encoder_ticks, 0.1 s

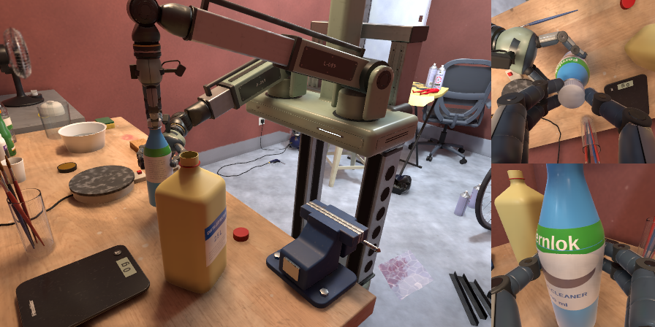R joints -1 71 72 99 -47 -20, 680 15 160, 67 73 -11, 74 -68 0, 61, tips 0 -41 145, 12 37 146, -12 37 146. L joints -13 105 248 0 -105 -99, 678 18 276, 0 0 -100, 38 92 0, 23, tips 0 21 145, 12 -19 146, -12 -20 146. Torso joints 715. Camera 982 761 529, -56 -71 -43, -79 62 1
2038,2859,72,3178,1513,1819,61,0,-41,145,12,37,146,-12,37,146,1894,3246,248,2051,851,924,23,0,21,145,12,-19,146,-12,-20,146,715

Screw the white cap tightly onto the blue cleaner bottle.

2040,2860,72,3175,1509,1823,46,0,-16,140,12,16,142,-12,16,142,1894,3245,250,2048,850,781,8,0,-1,136,12,-2,140,-12,-2,140,715
